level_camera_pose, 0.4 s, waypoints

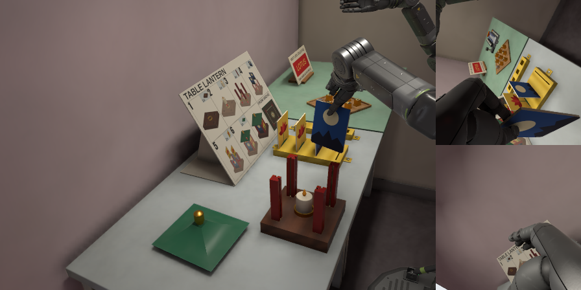R 475 233 1360, -62 -3 -78, -78 -3 62, 96, tips 15 -12 123, 21 106 124, 4 106 125, -13 107 122, -28 104 102. L 274 434 911, -37 89 27, -61 0 -79, 0, tips 15 -37 124, 17 -50 125, 6 -45 63, -10 -42 56, -22 -41 51. Base. Camera 725, -5 49 87, 100 9 0
R619558590438497422422497562096t500500500i500500500m500500500r500500500l500500500 L569608478463589527439500421000t500500500i500500500m500500500r500500500l500500500 B500500500

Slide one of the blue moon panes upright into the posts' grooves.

L564600465454588511480502402000t504487496i501505498l500499500
